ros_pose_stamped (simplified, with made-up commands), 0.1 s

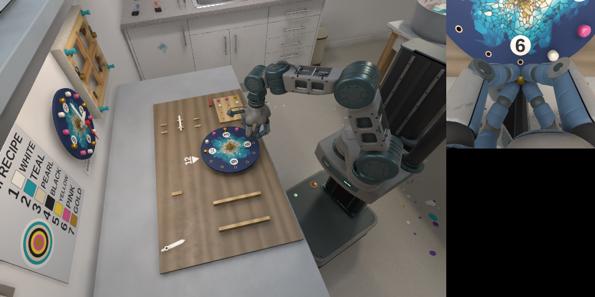R 380 -242 104, 0 0 -100, -89 -46 0, 11, tips 0 -14 158, 14 0 157, 0 16 157, -16 0 157. Base. Camera 786 300 839, -27 -57 -77, -87 50 -6
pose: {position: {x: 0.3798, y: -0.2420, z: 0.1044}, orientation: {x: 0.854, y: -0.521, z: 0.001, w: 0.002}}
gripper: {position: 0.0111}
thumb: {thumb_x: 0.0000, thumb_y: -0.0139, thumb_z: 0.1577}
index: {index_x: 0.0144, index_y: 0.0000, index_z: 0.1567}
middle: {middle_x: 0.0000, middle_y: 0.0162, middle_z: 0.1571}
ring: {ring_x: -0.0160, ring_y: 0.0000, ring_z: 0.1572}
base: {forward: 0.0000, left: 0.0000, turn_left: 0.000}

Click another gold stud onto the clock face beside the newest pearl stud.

pose: {position: {x: 0.3812, y: -0.2434, z: 0.0934}, orientation: {x: 0.854, y: -0.521, z: 0.001, w: 0.002}}
gripper: {position: 0.0000}
thumb: {thumb_x: 0.0000, thumb_y: -0.0099, thumb_z: 0.1558}
index: {index_x: 0.0103, index_y: -0.0010, index_z: 0.1549}
middle: {middle_x: 0.0000, middle_y: 0.0107, middle_z: 0.1545}
ring: {ring_x: -0.0108, ring_y: -0.0010, ring_z: 0.1552}
